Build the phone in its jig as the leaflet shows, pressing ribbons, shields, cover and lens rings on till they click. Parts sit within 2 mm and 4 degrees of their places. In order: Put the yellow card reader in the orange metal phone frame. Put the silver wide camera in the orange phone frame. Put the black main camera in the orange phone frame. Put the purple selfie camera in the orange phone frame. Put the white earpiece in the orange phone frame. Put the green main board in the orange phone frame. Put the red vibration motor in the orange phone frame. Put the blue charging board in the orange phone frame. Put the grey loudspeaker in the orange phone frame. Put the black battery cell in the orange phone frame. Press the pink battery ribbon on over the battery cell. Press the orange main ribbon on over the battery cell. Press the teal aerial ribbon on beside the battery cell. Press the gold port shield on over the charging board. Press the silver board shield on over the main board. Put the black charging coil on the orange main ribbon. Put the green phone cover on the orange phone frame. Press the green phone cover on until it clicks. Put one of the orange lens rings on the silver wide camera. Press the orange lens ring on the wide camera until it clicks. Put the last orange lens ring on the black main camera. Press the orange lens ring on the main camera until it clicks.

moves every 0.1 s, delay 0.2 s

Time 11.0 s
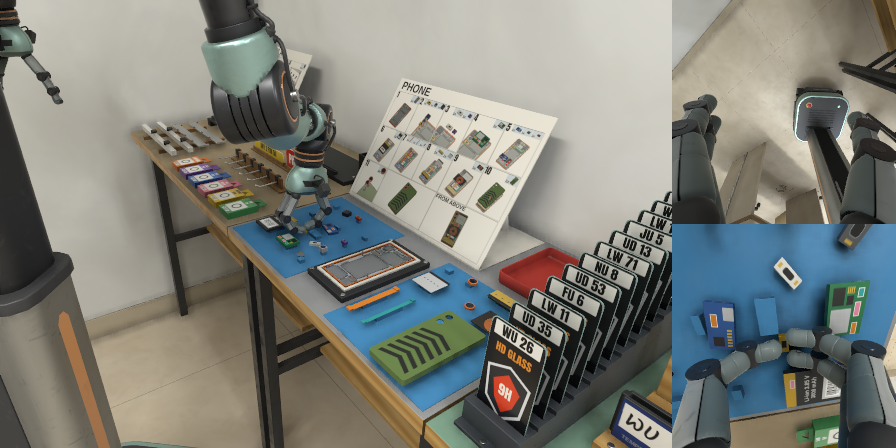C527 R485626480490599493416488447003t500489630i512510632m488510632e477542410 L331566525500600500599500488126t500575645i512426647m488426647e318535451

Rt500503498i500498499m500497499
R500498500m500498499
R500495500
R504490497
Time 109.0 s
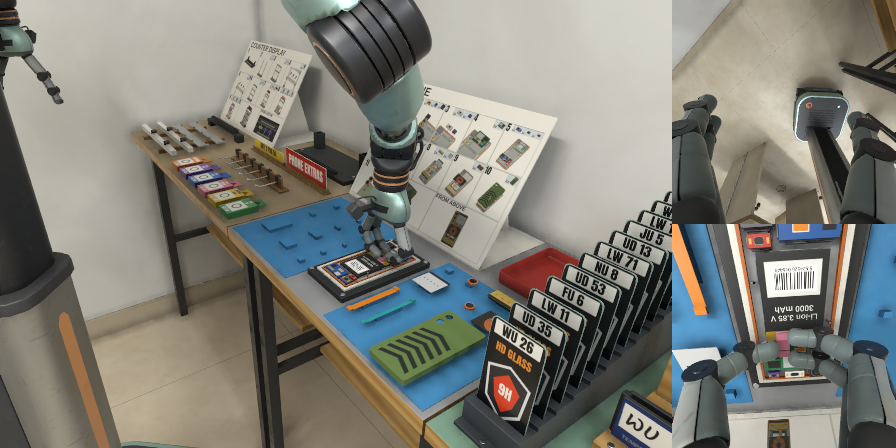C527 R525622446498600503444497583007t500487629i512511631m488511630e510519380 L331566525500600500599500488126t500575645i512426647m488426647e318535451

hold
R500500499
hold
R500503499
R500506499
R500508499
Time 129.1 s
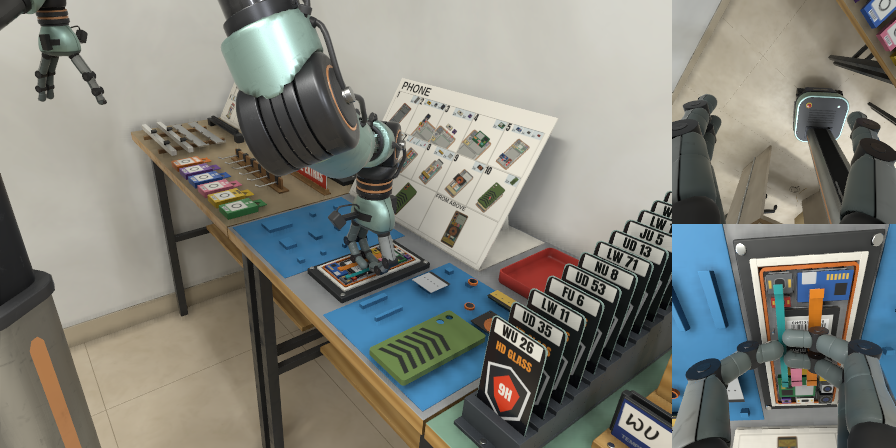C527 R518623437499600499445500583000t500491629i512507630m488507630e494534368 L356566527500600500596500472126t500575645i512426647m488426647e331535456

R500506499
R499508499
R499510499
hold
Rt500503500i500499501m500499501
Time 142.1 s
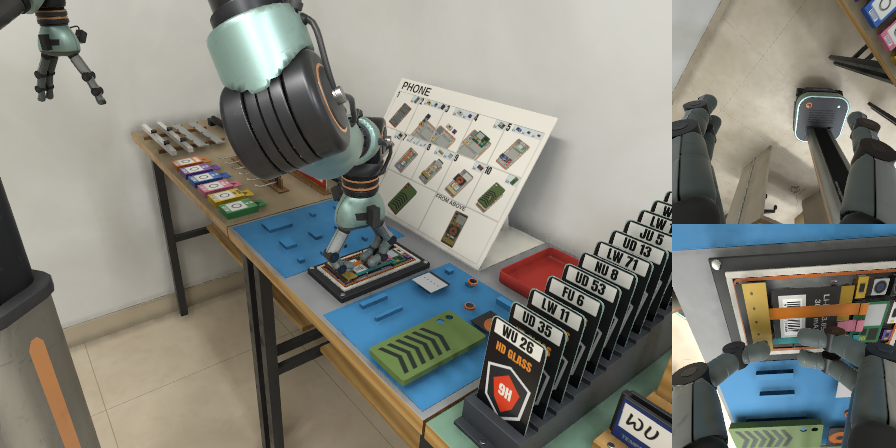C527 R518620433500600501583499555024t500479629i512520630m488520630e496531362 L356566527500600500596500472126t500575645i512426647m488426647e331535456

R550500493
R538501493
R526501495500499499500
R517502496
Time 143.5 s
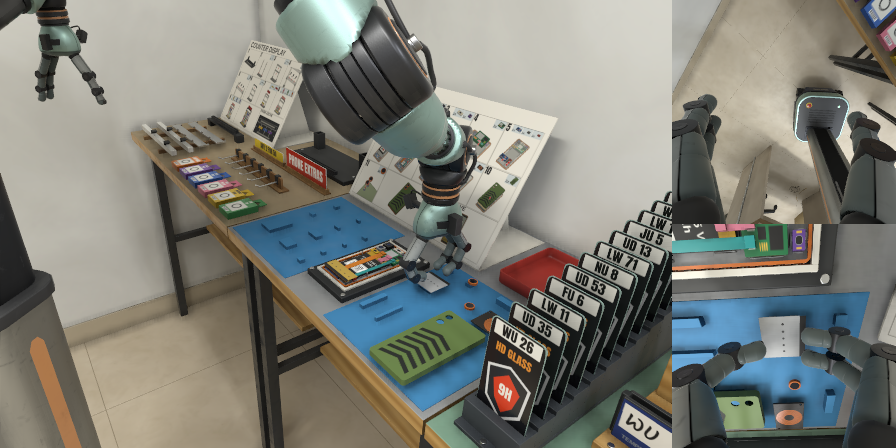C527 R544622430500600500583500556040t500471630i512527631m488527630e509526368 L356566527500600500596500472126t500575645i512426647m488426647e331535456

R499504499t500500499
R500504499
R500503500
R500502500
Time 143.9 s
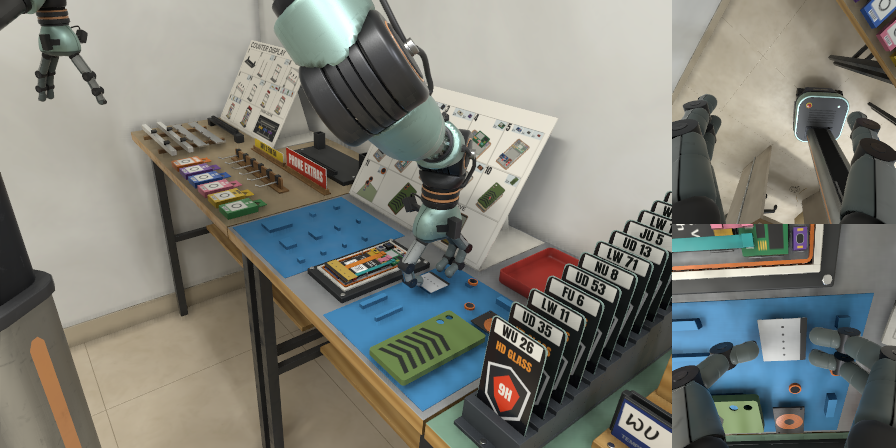C527 R544623430500600500583500556045t500468629i512531631m488531630e509527369 L356566527500600500596500472126t500575645i512426647m488426647e331535456

R499502499
hold
hold
hold
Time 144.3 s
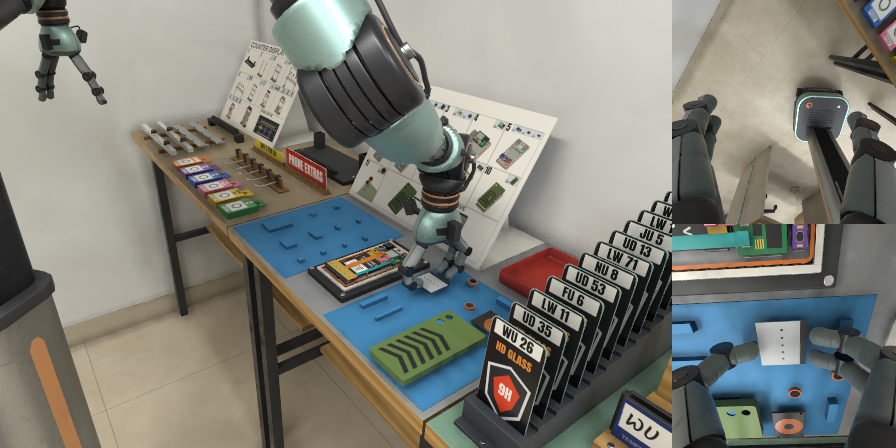C527 R544625430500600500583500556045t500469629i512531631m488531630e508527370 L356566527500600500596500472126t500575645i512426647m488426647e331535456

Rt500506500i500495500m500495500
hold
Ri500495500m500495500
Rt500499500i500499500m500500501
Rt500501499i500498499m500499499
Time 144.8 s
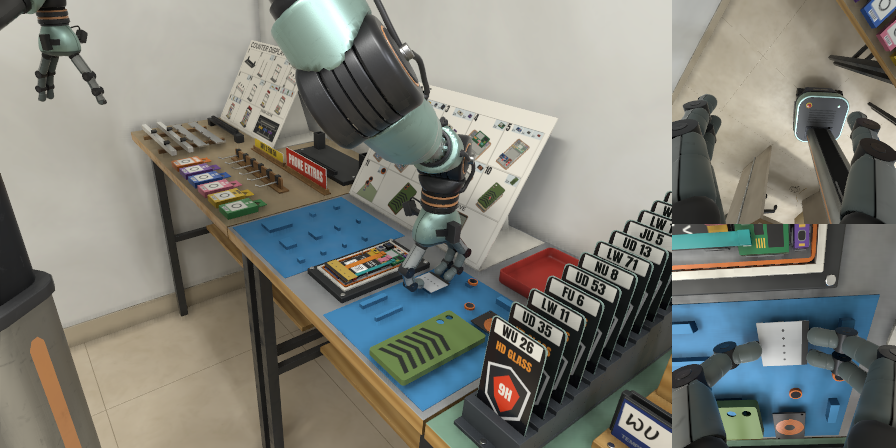C527 R543625430500600500583500556039t500472630i512528631m488527630e508527370 L356566527500600500596500472126t500575645i512426647m488426647e331535456

Rt500502499m500499499
R500498499t500503499m500498499
R500496499
R498491502i500498500
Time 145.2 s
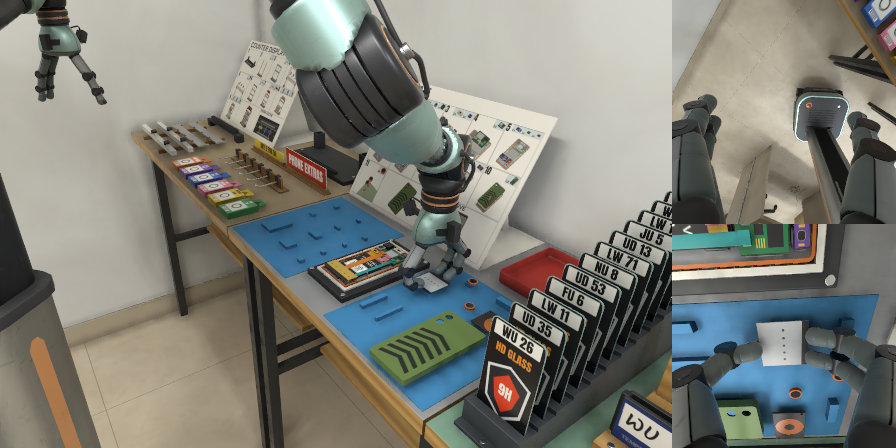C527 R544625430500600500583500556038t500472629i512527630m488527630e508527370 L356566527500600500596500472126t500575645i512426647m488426647e331535456

R495485506
R488482516
R478485528
R473490536
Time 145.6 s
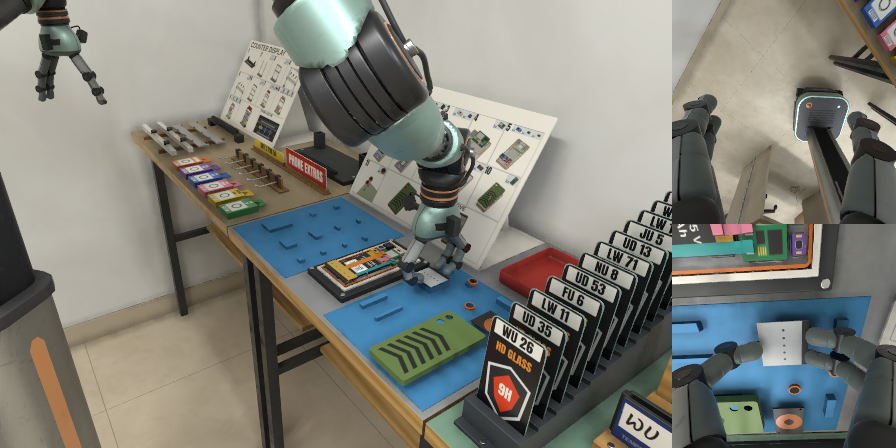C527 R543621432500600500583500556038t500472629i512527631m488527630e509526369 L356566527500600500596500472126t500575645i512426647m488426647e331535456

R476495534
R481498527
R487500518
R492500509
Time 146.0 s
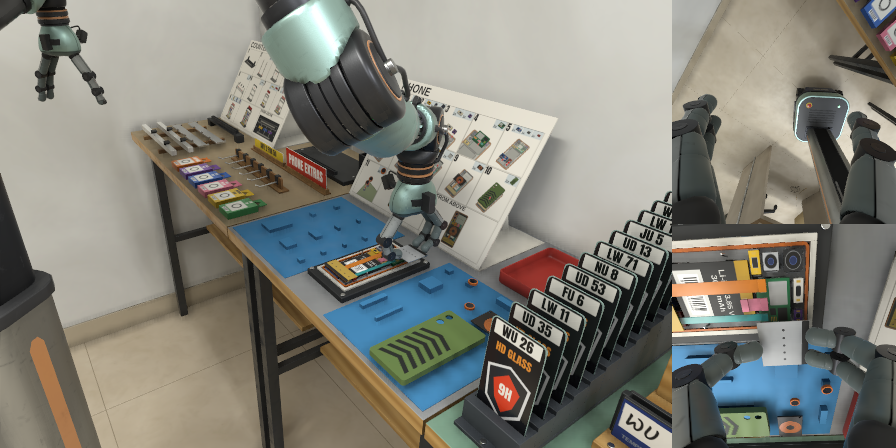C527 R533618445500600500583500556038t500472629i512527631m488527630e502533377 L356566527500600500596500472126t500575645i512426647m488426647e332535456

R496501504
hold
hold
hold
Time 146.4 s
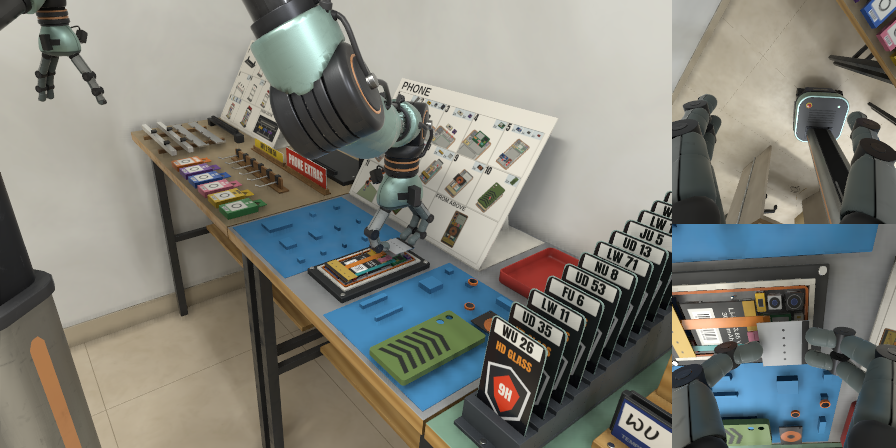C527 R530618449500600500583500556038t500472629i512527631m488527630e500534380 L356566527500600500596500472126t500575645i512426647m488426647e331535456

R500503499
R499506499501500500500
R499507499502500500500
R499505499
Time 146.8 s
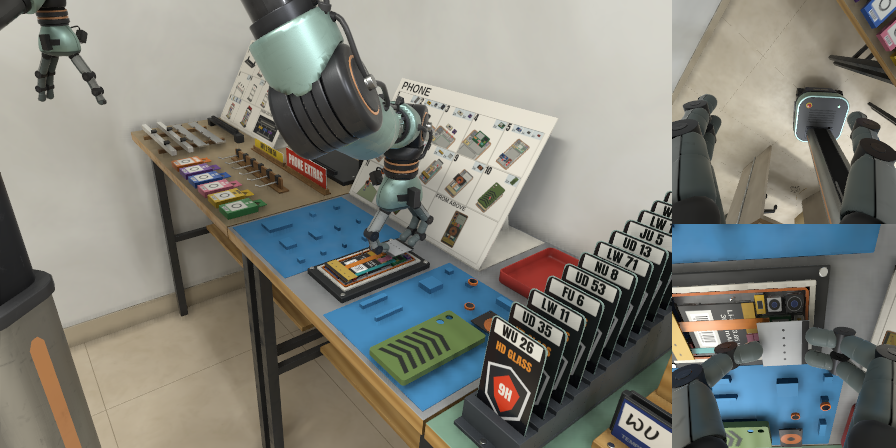C527 R530620449500600501583500556038t500472629i512527631m488527630e500534380 L356566527500600500596500472126t500575645i512426647m488426647e331535456

R499504499
R499502500
hold
hold
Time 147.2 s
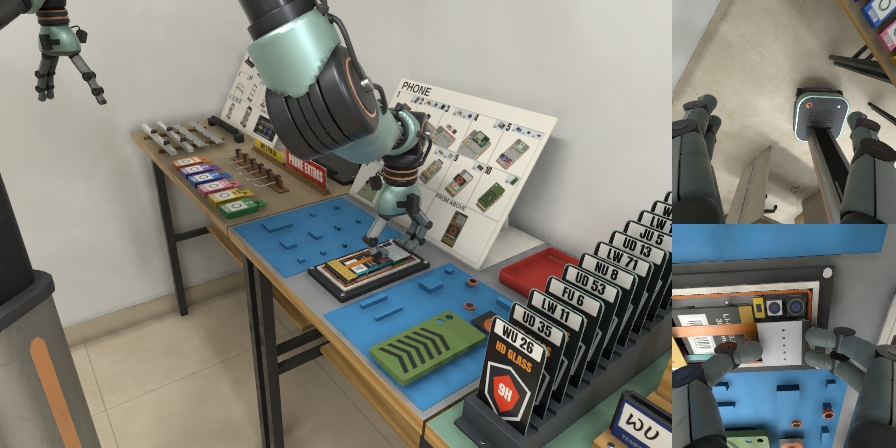C527 R530622449500600502583499556038t500472629i512527631m488527630e499535380 L356566527500600500596500472126t500575645i512426647m488426647e331535456

hold
R500503499
R499506499
R499508499
R499511499
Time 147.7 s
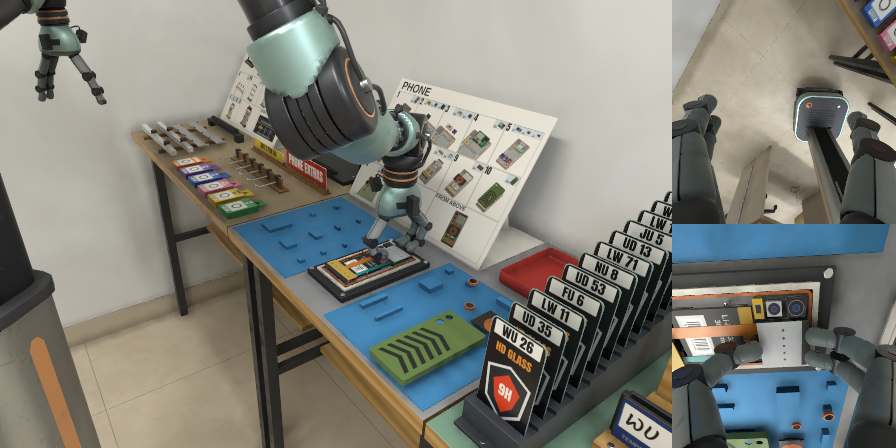C527 R530622449500600502583499556038t500472629i512527630m488527630e499535381 L356566526500600500596500472126t500575645i512426647m488426647e331534456

R499511499
hold
R499506499
R499501499
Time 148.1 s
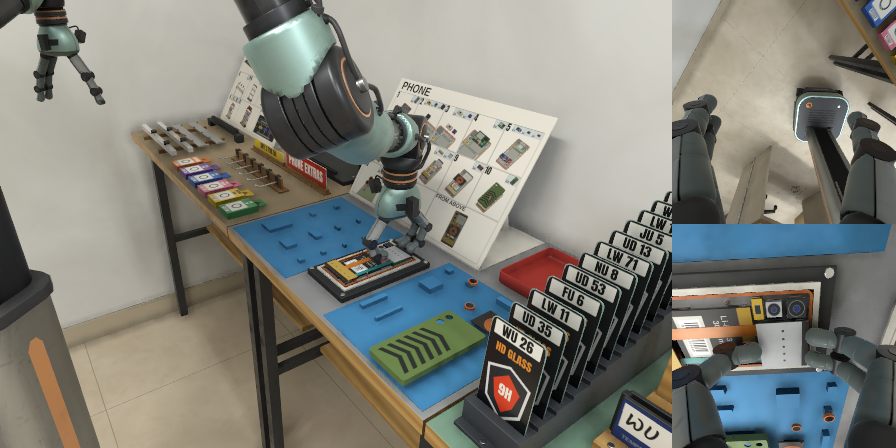C527 R530623449501600502583498556039t500471627i512527629m488527629e499535382 L355566526500600500596500472126t500575645i512426647m488426647e332534456

R499499499
R499499499
R499499499
hold
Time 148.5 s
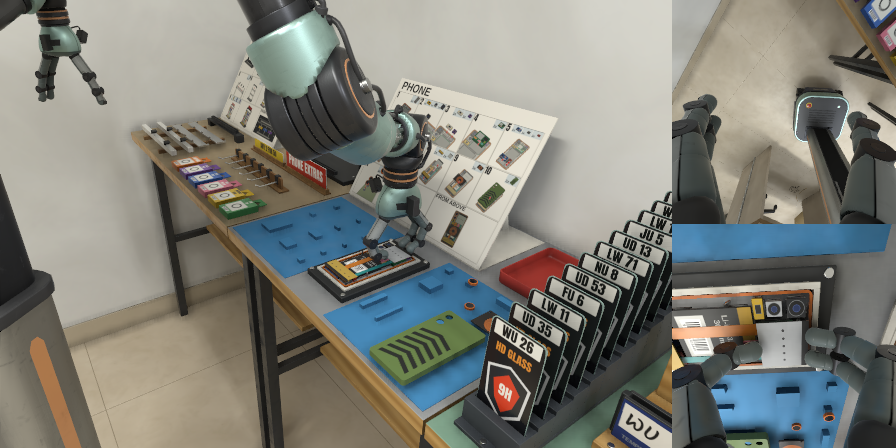C527 R530622449500600502583499556038t500472629i512527630m488527630e499535381 L356566527500600500596500472126t500575645i512426647m488426647e332535456

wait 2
Rt500502500
Rt500501500i500499500m500499500
Rt500499500i500501500m500501500
Rt500497500i500502500m500502500
Ri500503500m500503500
hold
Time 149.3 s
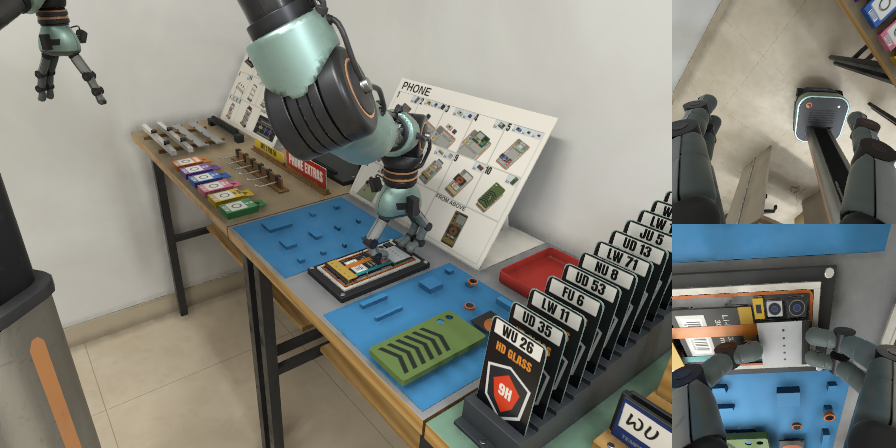C527 R530622449500600502583499556039t500472629i512528630m488528630e499535380 L356566527500600500596500472126t500575645i512426647m488426647e331535456

R499499499m500501500
hold
Rt500497501
R499497499
R500495498
R504492491t500497500
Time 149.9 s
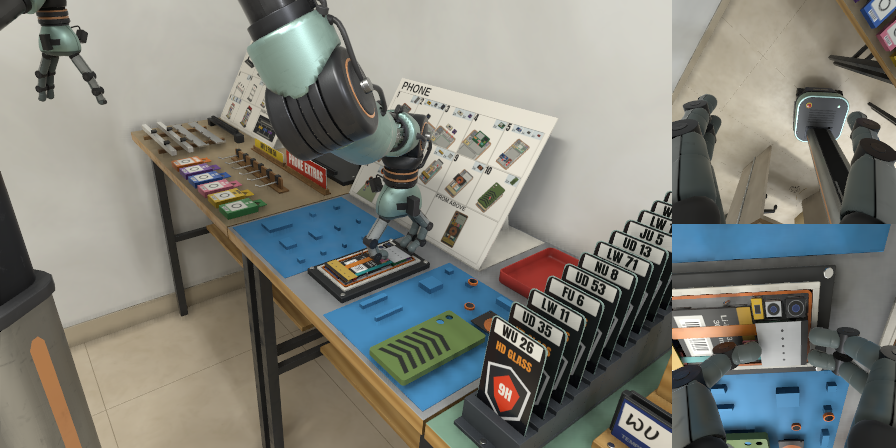C527 R530622449500600502583499556042t500471629i512530630m488530630e499535380 L356566527500600500596500472126t500575645i512426647m488426647e331535456

R511491482t500498500
R521493469t500501500
R528496458t500501500
R534498449499500500500
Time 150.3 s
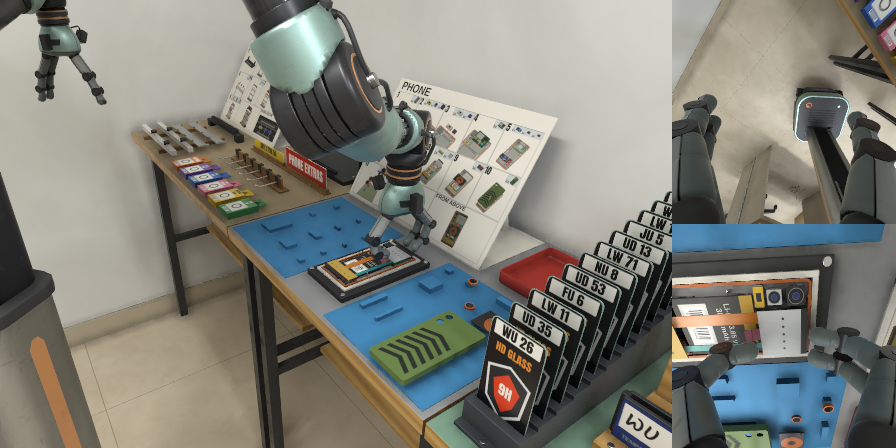C527 R533620445500600502583499556045t500468629i512530630m488530630e504531374 L356566527500600500596500472126t500575645i512426647m488426647e331535456

R536498446
R537499446
R536499447
R534500449
